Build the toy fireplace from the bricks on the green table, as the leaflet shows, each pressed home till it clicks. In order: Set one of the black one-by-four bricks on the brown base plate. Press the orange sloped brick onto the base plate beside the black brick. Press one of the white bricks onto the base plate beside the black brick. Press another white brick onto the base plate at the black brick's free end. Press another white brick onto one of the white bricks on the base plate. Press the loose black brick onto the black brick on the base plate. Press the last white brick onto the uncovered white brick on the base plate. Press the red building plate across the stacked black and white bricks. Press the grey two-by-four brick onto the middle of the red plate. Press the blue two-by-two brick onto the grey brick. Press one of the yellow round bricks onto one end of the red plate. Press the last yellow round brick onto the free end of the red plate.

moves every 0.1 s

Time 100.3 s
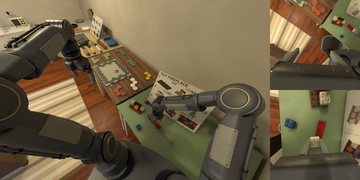C550 R532678330500600500562500578030e578565294 L433595348500600500591500458110e437536269

R469489548
R469490547501498500500e480523521
R469492547
R472495544500498500500
R479502532
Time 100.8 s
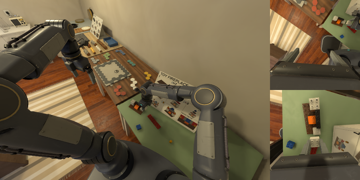C550 R516675354500600499559501580030e566577304 L433595347500600500591500458110e438536269

R488507519
R496506508
R499502502
R500500499501500501500
hold
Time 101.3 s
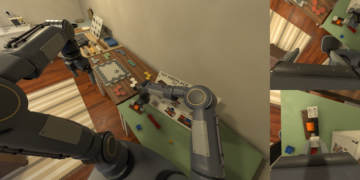C550 R514677357499600500559500581030e562581307 L433595347500600500591500458110e438536269

R501499499
hold
hold
R501498499
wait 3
R501500499
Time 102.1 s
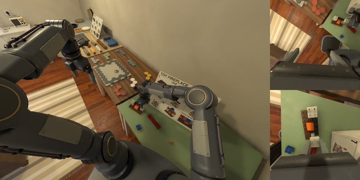C550 R514677357499600500559500581030e562581307 L433595347500600500591500458110e437536269

R501502498
R501506498
R501509498
R501509499
R500507500
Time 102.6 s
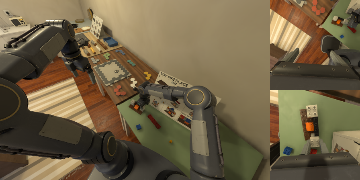C550 R515680357499600500559500581030e562583307 L433595347500600500591500458110e437536269

R499506500
R499505499
R500505499
R501505499
R501506499
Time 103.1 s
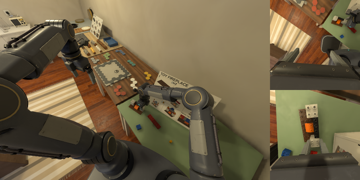C550 R514683357499600500559500581030e561585308 L433595347500600500591500458110e438536269

R501507499
R501507499
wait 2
R501502499
R501500499500500500512
hold
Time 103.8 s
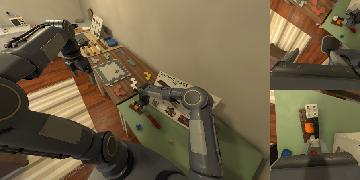C550 R514684357499600500559501580030e561585308 L433595348500600500591500458110e438536269

hold
hold
hold
hold
hold
hold
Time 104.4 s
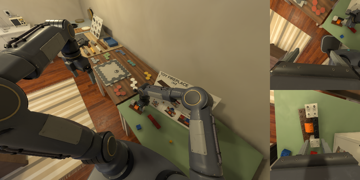C550 R514684357499600500559501580042e561585308 L433595347500600500591500458110e437536269

R501488498
R503478495500501500512
R513476483501505500500
R524482470500509500500
R532489461500513500500
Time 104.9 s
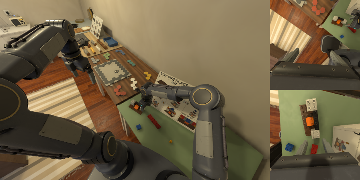C550 R519676351499600500564500577054e567576303 L433595347500600500591500458110e438536269

R535497457500515500500e527473478
R534505458500515500500e524480480
R530510462499513500500
R521514474499510500500
R510515487500506500500
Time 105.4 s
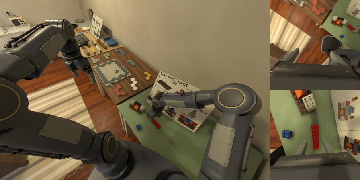C550 R535679333499600500581500559054e577566295 L433595348500600500591500458110e437536269

R503510495500503500500
hold
hold
R501510499
R501520499
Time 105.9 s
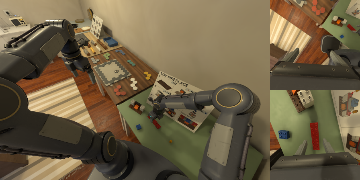C550 R536683332499600500582500557054e576567296 L433595348500600500591500458110e437536269

R501525499
R501520499500500500460
R501513499500500500460
R501505499501500500460
hold
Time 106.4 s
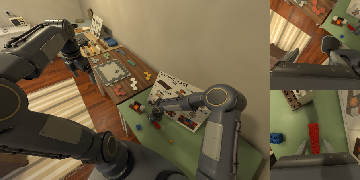C550 R536692332500600500582500557054e574572300 L433595347500600500591500458110e437536269

hold
R500499499500500500460
R500499499500500500469
hold
hold
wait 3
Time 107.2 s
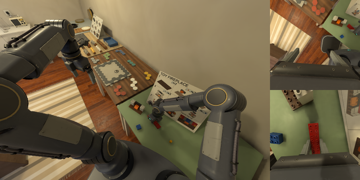C550 R536692332500600501582500557031e574572300 L433595348500600500591500458110e437536269

R500489499
R500477500
R497463503500498500500
R492455508500495500500
R483458517500493500500
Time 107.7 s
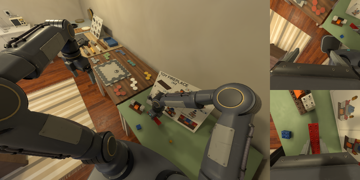C550 R533676334500600501580500561031e576565295 L433595348500600500591500458110e437536269

R474466527500491500500
R467481534499490500500
R464491537500490500500e476523523
R462498539500491500500e472529524
R463501539501491500500
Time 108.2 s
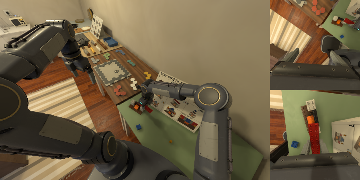C550 R516669353500600499568501573031e566572302 L433595348500600500591500458110e437535269

R464507537501491500500
R469513532501491500500
R480517521501493500500
R491517510501496500500
R499511502
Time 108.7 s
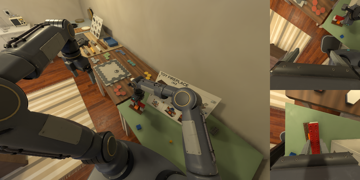C550 R505675364500600500559500580031e552587309 L433595347500600500591500458110e438536269

hold
hold
hold
R501501499
R501504499
R501505498
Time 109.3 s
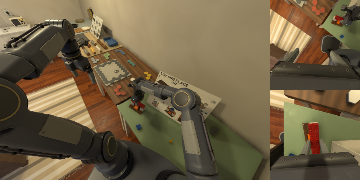C550 R505678364500600500559500580031e552588310 L433595347500600500591500458110e438536269

R501504498
R501504499
R501506499
R500509499
R501511498
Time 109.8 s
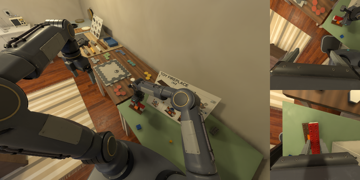C550 R505680365500600501559500580031e552589310 L433594348500600500591500458110e437536269

R501512498
hold
hold
R501513498
R501514498
hold
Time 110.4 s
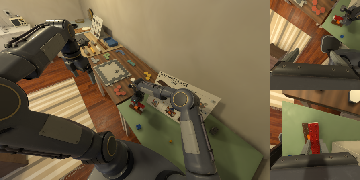C550 R505680365500600501559500580031e551590311 L433595348500600500591500458110e437536270

hold
R501507498
R501501498500500500513
R501499498
hold
hold
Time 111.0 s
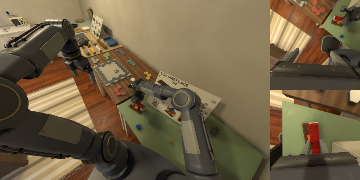C550 R505680364500600501559500580031e552589310 L433594348500600500591500458110e438536269

hold
R500499499
hold
hold
R500498499
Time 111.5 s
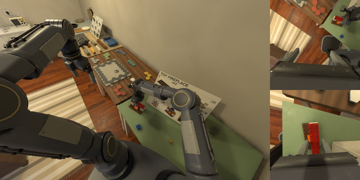C550 R505680364500600501559500580044e552589310 L433594347500600500591500458110e438536269

R500492499
R500486499
R501488499
R501495498
hold
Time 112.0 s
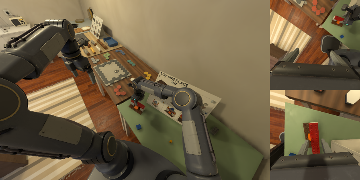C550 R505676364500600501559500580044e552587309 L433594347500600500591500458110e438536269

R500499499500500500469
hold
hold
hold
hold
hold
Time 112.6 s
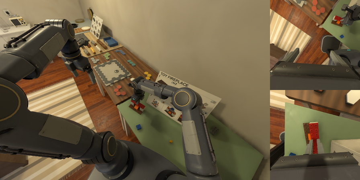C550 R505676364500600500559500580013e552587309 L433595347500600500591500458110e438536269

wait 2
R501500499
R501504499
R501508498
R500512498
R500515498
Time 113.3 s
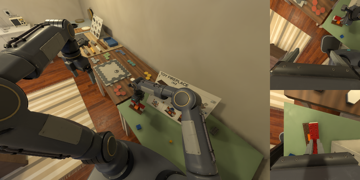C550 R505677364500600501559499580013e552587309 L433594347500600500591500458110e438536269

R500518498
R500519498
hold
hold
R500506498
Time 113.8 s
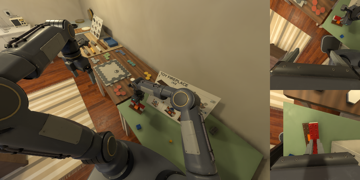C550 R505678365500600501559499580013e551588310 L433595348500600500591500458110e437536270

R501493498499499501540e505498500
R502472498500499501540e508487496
R504451498501500501540
R506442495500503500540
R510443494500505500534
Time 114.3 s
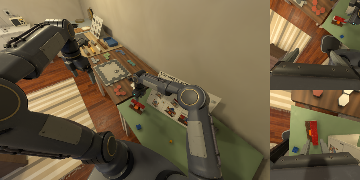C550 R506660364500600500561500579041e555580306 L433594347500600500591500458110e438536269

R517447492500510500500
R526452489500514500500
R538465485500517500500
R547479482500517500500
R552491479499518500500e538480478
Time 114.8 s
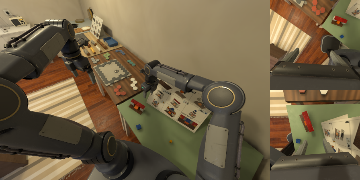C550 R524642357500600501579500561053e566564296 L433594347500600500591500458110e437536269

R552497479499517500500
R553500479500517500500
R554500479500517500500
R552499479500517500500
R553499479500517500500
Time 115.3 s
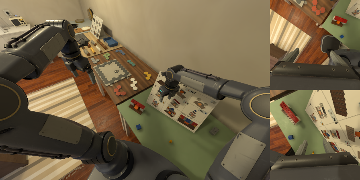C550 R551642347500600501594500534053e583556282 L433595347500600500591500458110e437536269

R553500479499517500500
R554500479499517500500
R553499479500517500500
R553499479500517499500e518494473
R553499479500517499500
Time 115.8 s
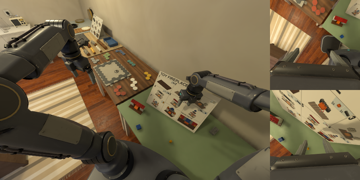C550 R579642337500600501600500503053e593551268 L433595348500600500591500458110e437536269

R552500480500517500500
R553499480500517500500
R552499479500517500500
R554499478500517500500
R554500479500517500500
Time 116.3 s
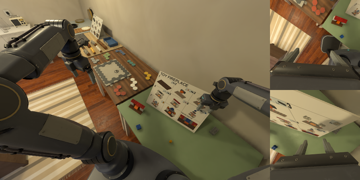C550 R606641327499600501596501473053e599549257 L433595348500600500591500458110e437536269

R552500480500517500500
R553500479500517499500
R551504479500517499500
R549511480500517500500
R542525483500517500500
